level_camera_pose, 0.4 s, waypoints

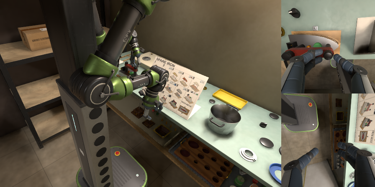R 97 611 668, 22 95 22, 67 -31 67, 49, tips 0 -34 146, 12 32 147, -12 32 147. L -14 623 1242, 0 100 0, 60 0 -80, 27, tips 0 23 146, 12 -22 147, -12 -22 147. Base. Camera 775, 3 59 81, 100 -4 0
R524653417522595522567469567049t500500500i500500500m500500500 L497656560500600500560500420027t500500500i500500500m500500500 B500500500

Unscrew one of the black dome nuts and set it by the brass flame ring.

R524653417522595522567469567050 L497657560500600500559500420018t500498500i500507500m500507500
